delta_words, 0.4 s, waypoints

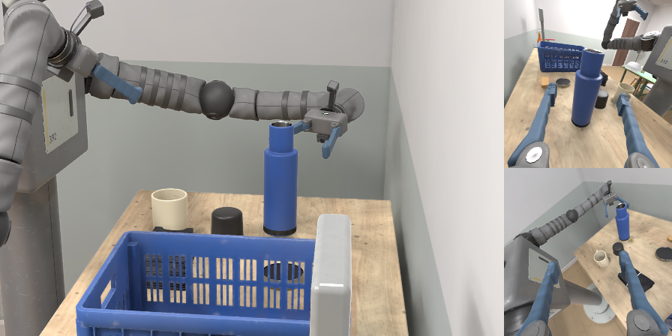R -274 359 1576, 35 53 77, 79 27 -55, 124. L 111 575 1857, -51 16 -84, -86 0 52, 124. Camera 1656, 0 32 95, 100 0 0

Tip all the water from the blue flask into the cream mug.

R right 0 tipaway 0 L left 2 down 13 near 6 tipaway 0
